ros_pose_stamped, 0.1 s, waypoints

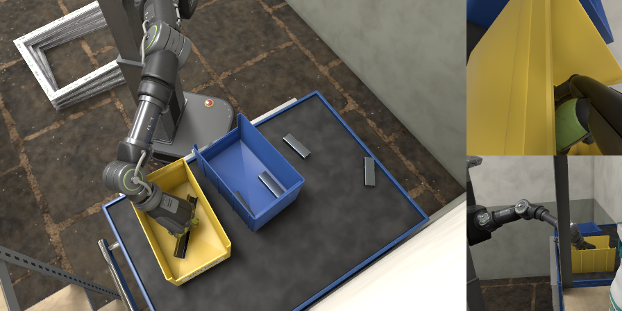R 273 -687 26, -7 -24 -97, 99 9 -9, 31, tips 17 25 113, 28 71 113, 10 73 113, -11 39 66, -24 37 61. Camera 473 -899 908, -12 43 -90, 97 24 -1
pose: {position: {x: 0.2727, y: -0.6868, z: 0.0258}, orientation: {x: 0.663, y: 0.738, z: -0.115, w: 0.057}}
gripper: {position: 0.0309}
thumb: {thumb_x: 0.0165, thumb_y: 0.0248, thumb_z: 0.1128}
index: {index_x: 0.0276, index_y: 0.0711, index_z: 0.1135}
middle: {middle_x: 0.0105, middle_y: 0.0726, middle_z: 0.1135}
ring: {ring_x: -0.0114, ring_y: 0.0386, ring_z: 0.0657}
little: {little_x: -0.0240, little_y: 0.0374, little_z: 0.0608}

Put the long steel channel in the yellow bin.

pose: {position: {x: 0.2715, y: -0.6866, z: 0.0250}, orientation: {x: 0.664, y: 0.737, z: -0.116, w: 0.052}}
gripper: {position: 0.0417}
thumb: {thumb_x: 0.0163, thumb_y: 0.0234, thumb_z: 0.1126}
index: {index_x: 0.0279, index_y: 0.0808, index_z: 0.1135}
middle: {middle_x: 0.0113, middle_y: 0.0851, middle_z: 0.1149}
ring: {ring_x: -0.0114, ring_y: 0.0386, ring_z: 0.0655}
little: {little_x: -0.0237, little_y: 0.0374, little_z: 0.0607}
